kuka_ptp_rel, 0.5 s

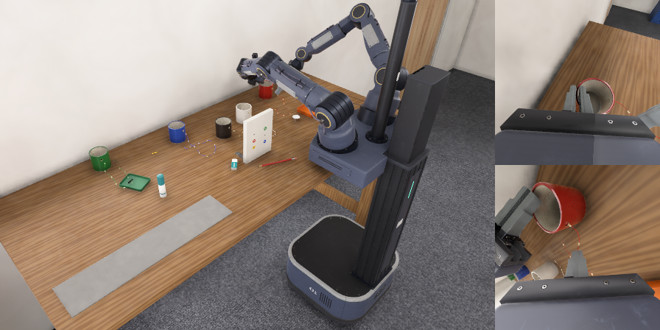R joints 14 53 22 90 -19 23 -133, 582 -80 66, 27 47 -84, -52 -66 -54, 0. L joints -5 80 12 41 20 44 97, 710 -81 78, 24 -72 -65, -95 -31 -1, 6. Torso joints 591. Base. Camera -634 1332 1011, 57 -56 -61, -70 -72 1

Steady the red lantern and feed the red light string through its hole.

R: PTP_REL {A1 2.21, A2 2.57, A3 3.53, A4 -5.67, A5 0.47, A6 7.21, A7 -7.95}
R: GRIP(0.3)
L: PTP_REL {A1 0.04, A2 0.06, A3 0.02, A4 0.00, A5 0.01, A6 -0.04, A7 -0.07}
L: GRIP(5.5)
